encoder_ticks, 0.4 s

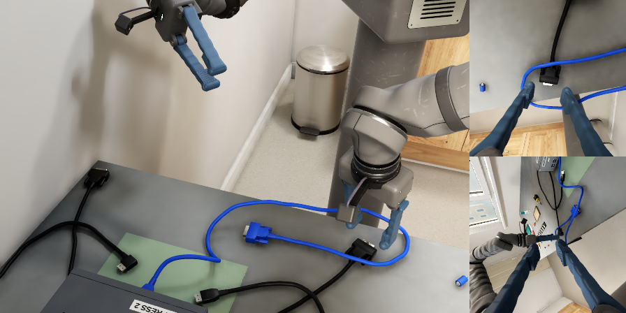R joints 47 7 -44 94 120 -97 -107, 430 167 238, -33 82 -47, 18 -44 -88, 30. L joints 7 104 -46 135 105 -67 87, 212 410 56, -19 -12 -97, 54 -84 0, 48. Camera 561 919 664, -17 -76 -62, -98 22 0
2585,2129,1548,3123,3414,943,829,30,2131,3233,1526,3583,3245,1285,3033,48

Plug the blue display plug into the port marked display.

2585,2129,1548,3123,3414,943,829,30,2105,3180,1513,3562,3181,1285,3046,45
